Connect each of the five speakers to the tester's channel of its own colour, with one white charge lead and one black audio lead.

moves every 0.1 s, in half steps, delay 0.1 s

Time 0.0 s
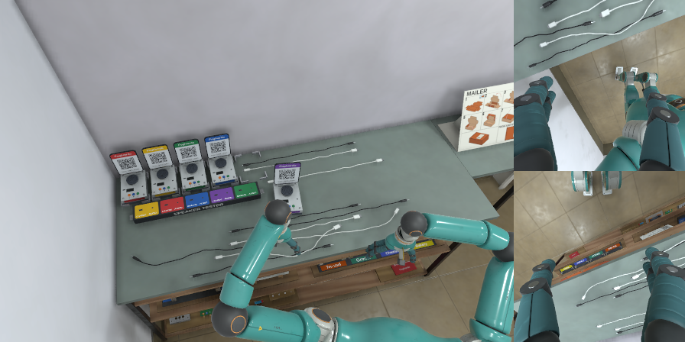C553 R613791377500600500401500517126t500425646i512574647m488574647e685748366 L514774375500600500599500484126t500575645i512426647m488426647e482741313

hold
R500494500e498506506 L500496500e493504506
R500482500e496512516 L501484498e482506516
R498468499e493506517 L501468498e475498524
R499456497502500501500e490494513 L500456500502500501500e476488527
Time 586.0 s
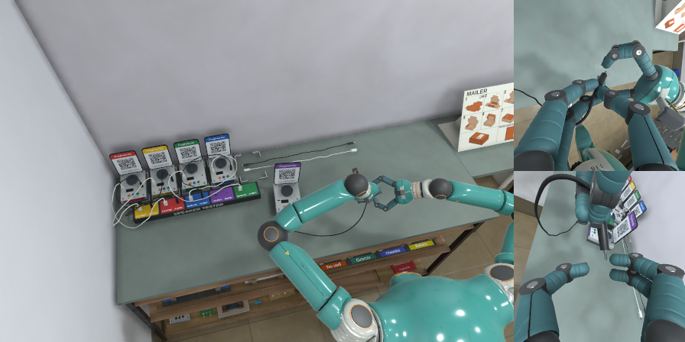C553 R606787439414547521489442581027t500477630i512522631m488522631e728769407 L599773428544582536587450507000t500504644i512491647m488499645e510747373

R470498493486500514500 L456408505514500496500
R472496493485498516500 L452408506518502495500
R472498493486498514500 L448414508520502495500e471472457
R472498491486498514500 L444416508522500497500e473476457
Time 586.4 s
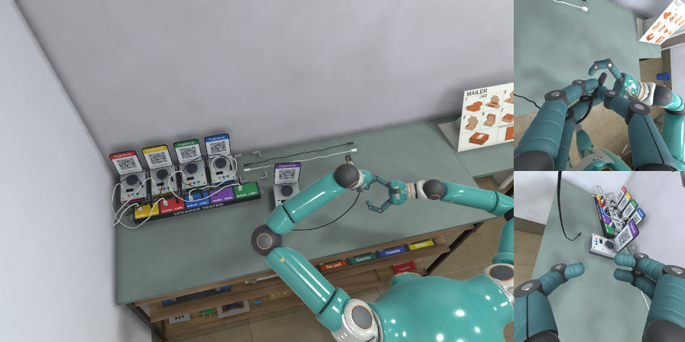C553 R600787437409539516494451587038t500472630i512527631m488527631e724773409 L589753429547576545585447500000t500504644i512491647m488499645e506741367

R472498491486498514500 L442416506522500497500
R472500493486498514500 L440418506522500497500
R472500491486498514500 L438420508522500497500
R472496493486498514500 L438420506522500497500
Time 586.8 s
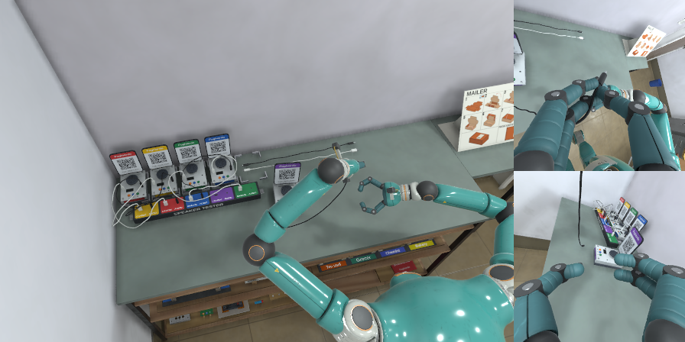C553 R593786436406531510497460592038t500471630i512527631m488527631e720778410 L576735431549566557584446491000t500504644i512491647m488499645e500737358

R472498493486496514500 L440420506522500497500
R472498491484496513500 L440418504522498497500
R472498491484496511500 L444416504522498497500
R472498491486496512500 L446412502522498497500
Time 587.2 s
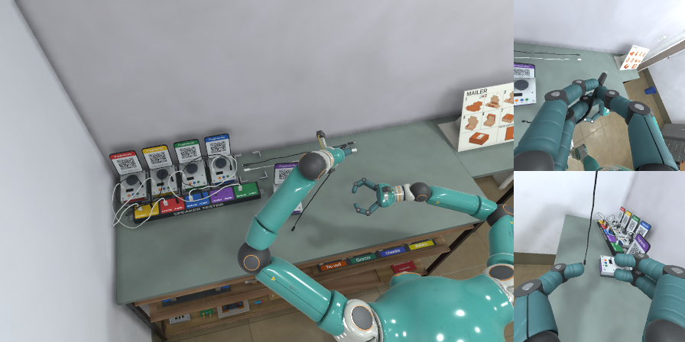C553 R587785434403522505498471596038t500471630i512527631m488527631e715784411 L563716432550554568582446482000t500504644i512491647m488499645e497735352

R472498493486496512500 L450412502522498497500
R472498493484494511500 L454410501522498499500
R472498493484494511500 L460408499522498499500
R472498493484494511500 L466406497522496499500
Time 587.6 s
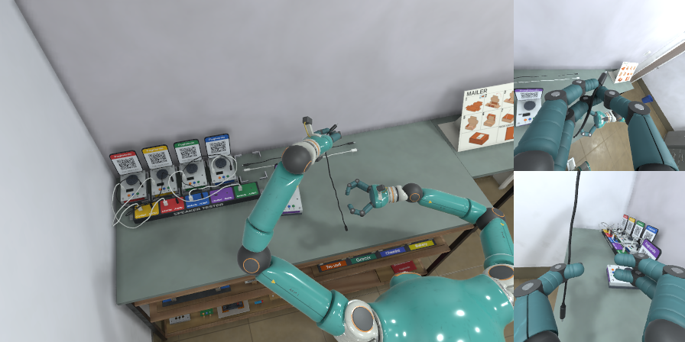C553 R580785432401513498496484599038t500471630i512527631m488527631e708793412 L551693432550539577581449473000t500504644i512491647m488499645e498730350

R472498493484494511500 L472402495522496499500
R472498493486494512500 L480402493522496499500
R472498495486494512500 L486400494522496499500
R472500495486494510500 L490404492520496499500
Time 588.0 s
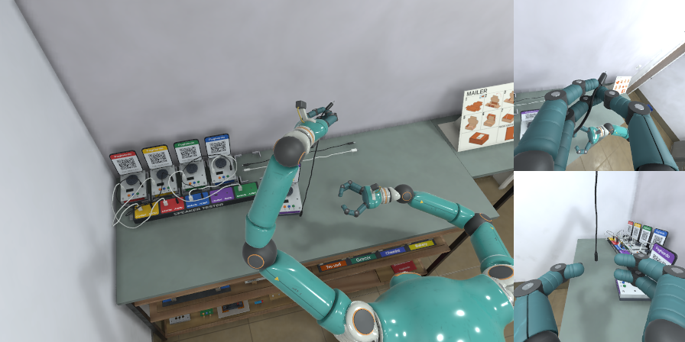C553 R575784431400505493492494600038t500471630i512527631m488527631e702799411 L546674431549527583582452468000t500504644i512491647m488499645e501725351

R472498495490496506500 L496422492512498498500
R476498495496498504500 L500442494
R486500498 L500470498
hold
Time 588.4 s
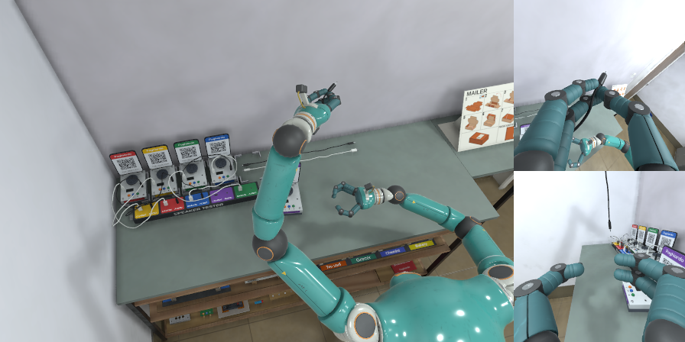C553 R569784430401500490490500599038t500471630i512527631m488527631e695804410 L545658430549521585582454465000t500504644i512491647m488499645e508716353

L500500500
hold
hold
hold
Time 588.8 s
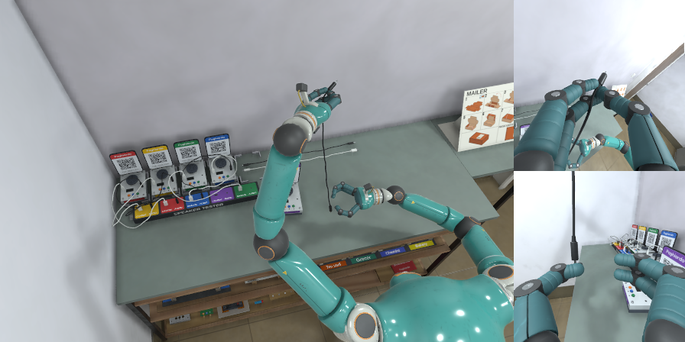C553 R569784430401500490490499599038t500471630i512527631m488527631e694804410 L545658430548521585582454465000t500504644i512491647m488499645e509715353

hold
hold
hold
hold
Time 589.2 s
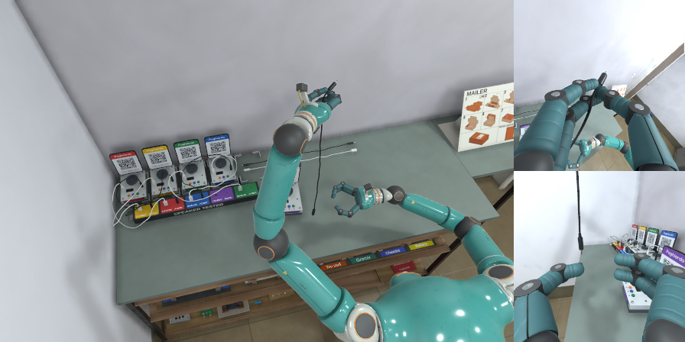C553 R569784430401500490490499599038t500471630i512527631m488527631e694804410 L545658430548521585582454465000t500504644i512491647m488499645e508715353

hold
hold
hold
hold
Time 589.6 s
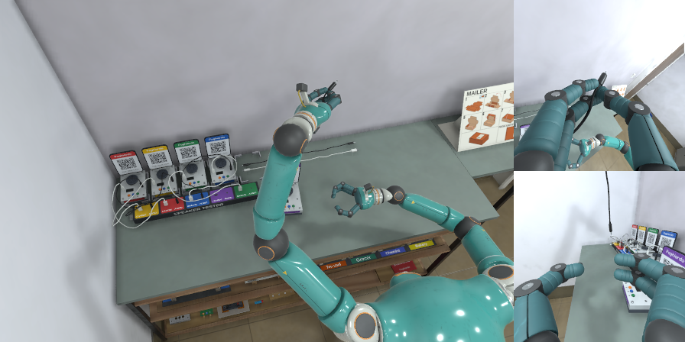C553 R569784430401500490490499599038t500471630i512527631m488527631e694804410 L545658430548521585582454465000t500504644i512491647m488499645e508715353

hold
hold
hold
hold
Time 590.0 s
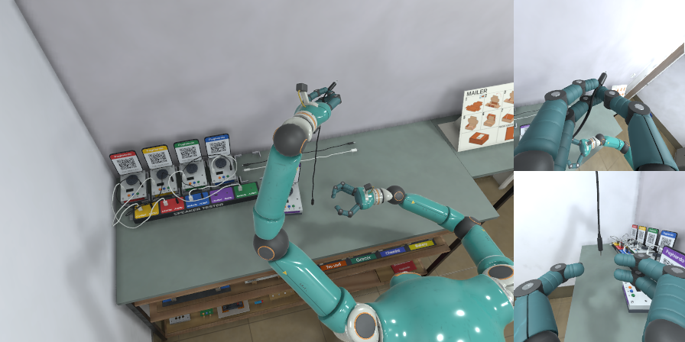C553 R569784430401500490490499599038t500471630i512527631m488527631e694804410 L545658430548521585582454465000t500504644i512491647m488499645e508715353

hold
hold
hold
hold
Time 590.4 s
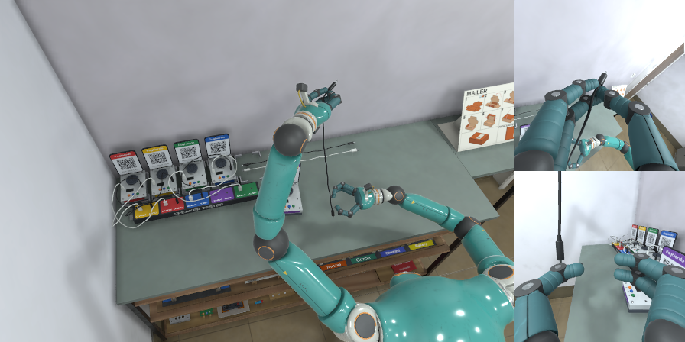C553 R569784430401500490490499599038t500471630i512527631m488527631e694804410 L545658430548521585582454465000t500504644i512491647m488499645e508715353

hold
hold
hold
hold
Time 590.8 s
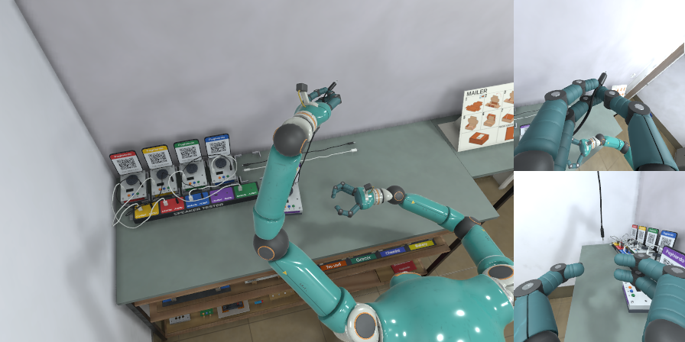C553 R569784430401500490490499599038t500471630i512527631m488527631e694804410 L545658430548521585582454465000t500504644i512491647m488499645e508715353

hold
hold
hold
hold
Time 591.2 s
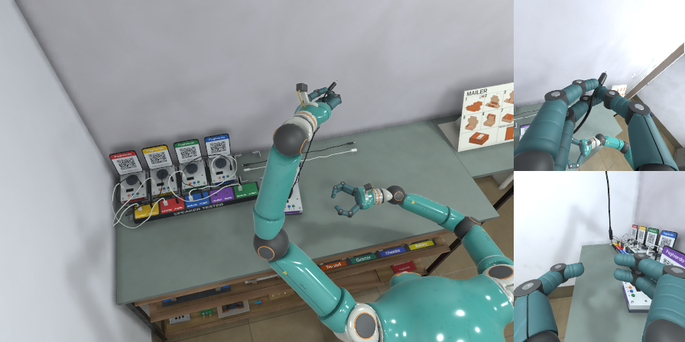C553 R569784430401500490490499599038t500471630i512527631m488527631e694804410 L545658430548521585582454465000t500504644i512491647m488499645e508715353

hold
hold
hold
hold
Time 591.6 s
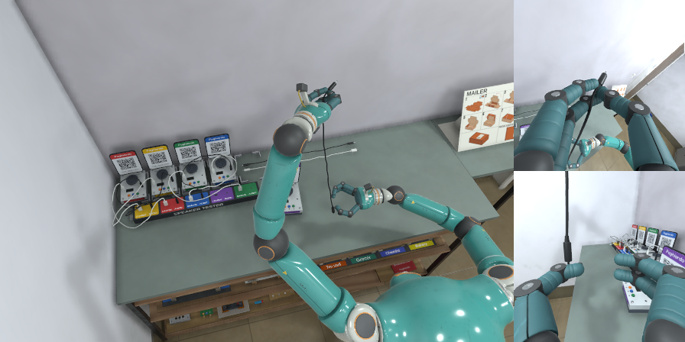C553 R569784430401500490490499599038t500471630i512527631m488527631e694804410 L545658430548521585582454465000t500504644i512491647m488499645e508715353

hold
hold
hold
hold
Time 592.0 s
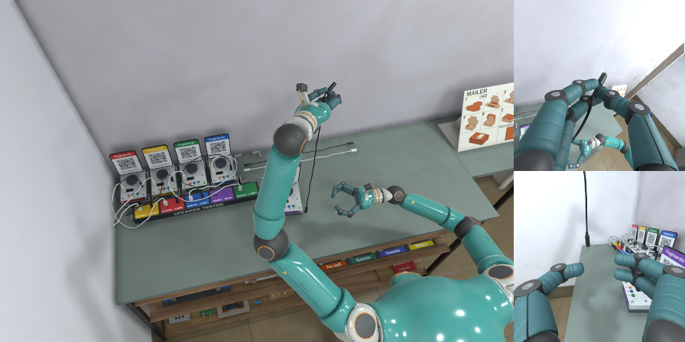C553 R569784430401500490490499599038t500471630i512527631m488527631e694804410 L545658430548521585582454465000t500504644i512491647m488499645e508715353

hold
hold
hold
hold
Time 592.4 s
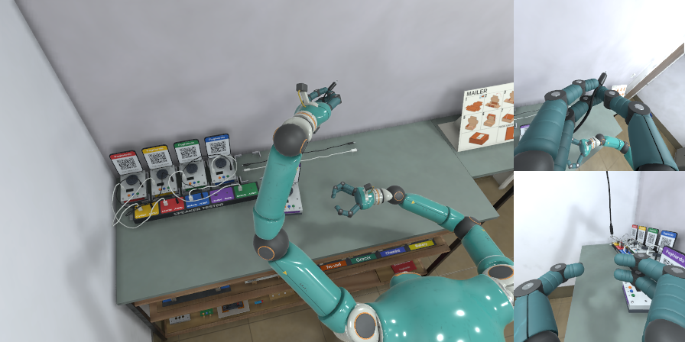C553 R569784430401500490490499599038t500471630i512527631m488527631e694804410 L545658430548521585582454465000t500504644i512491647m488499645e508715353

hold
hold
hold
hold
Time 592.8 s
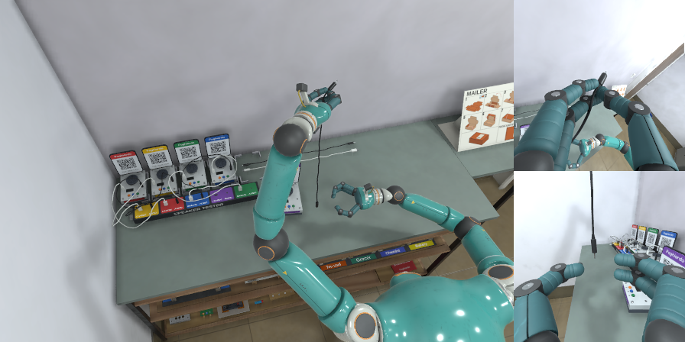C553 R569784430401500490490499599038t500471630i512527631m488527631e694804410 L545658430548521585582454465000t500504644i512491647m488499645e508715353

hold
hold
hold
hold
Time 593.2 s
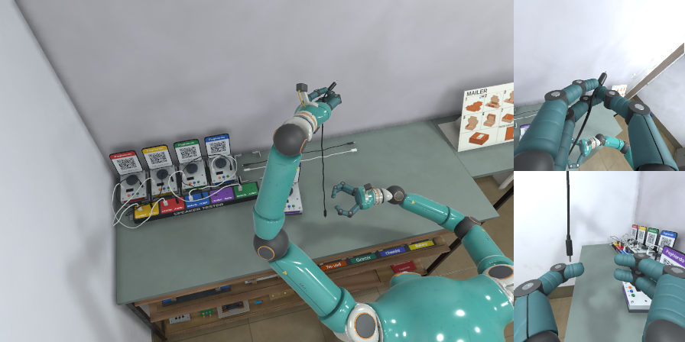C553 R569784430401500490490499599038t500471630i512527631m488527631e694804410 L545658430548521585582454465000t500504644i512491647m488499645e508715353

hold
hold
hold
hold
